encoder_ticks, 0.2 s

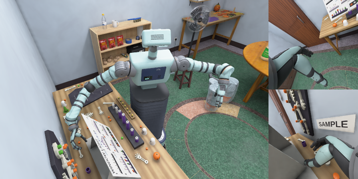R joints -6 60 15 77 136 -42 10, 465 -554 64, 50 72 -49, 82 -58 0, 41, tips 12 12 105, 20 66 106, 5 66 105. L joints 17 76 21 124 117 -101 43, 420 349 251, 0 0 -100, -91 42 0, 81, tips 13 10 103, 18 -89 104, 3 -90 105. Torso joints 210. Base. Camera 1024 -296 957, -75 12 -65, 17 99 -2
1983,2727,2215,2919,3596,1566,2161,41,12,12,105,20,66,106,5,66,105,2238,2915,2284,3460,3378,895,2536,81,13,10,103,18,-89,104,3,-90,105,210,0,0,2048

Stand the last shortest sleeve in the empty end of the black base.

2044,2716,2162,2903,3535,1661,2187,41,12,12,105,20,66,106,5,67,105,2238,2915,2285,3460,3379,895,2536,81,13,10,103,18,-89,104,3,-90,105,210,0,0,2048
